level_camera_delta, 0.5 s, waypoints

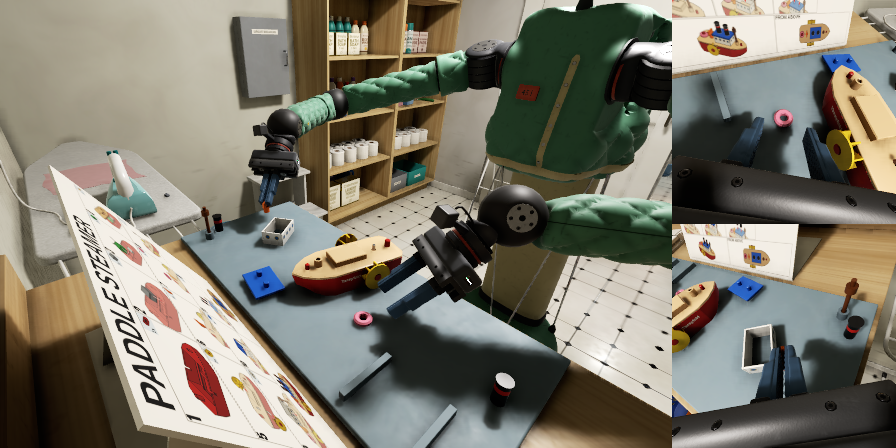R -161 321 699, -15 63 -76, -98 0 19, 5. L 88 343 392, -77 62 -10, -13 0 99, 48. Camera 1300, 0 48 88, 100 -1 0

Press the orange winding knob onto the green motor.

R657472387501449500496 L500501499500500500500
